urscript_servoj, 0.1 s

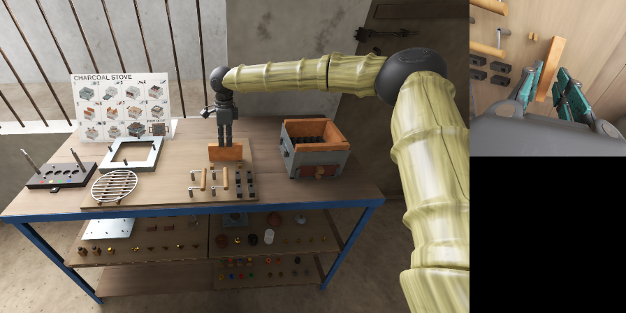R joints 109 27 64 84 -71 -76 -34, 848 -84 113, 0 0 -100, 100 -9 0, 30. Torso joints 578. Base. Head -9 39. Camera 135 -13 617, 76 -12 -64, -15 -99 0
servoj([1.9058, 0.4693, 1.1251, 1.4702, -1.2324, -1.3277, -0.5901])
rq_move(187)
set_torso([0.578])
set_base([0.000, 0.000, 0.0000])
set_head([-0.1512, 0.6887])

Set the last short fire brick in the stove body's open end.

servoj([1.8817, 0.4720, 1.1309, 1.4728, -1.2552, -1.3164, -0.5828])
set_base([0.000, 0.000, 0.0001])
set_head([-0.1484, 0.6892])
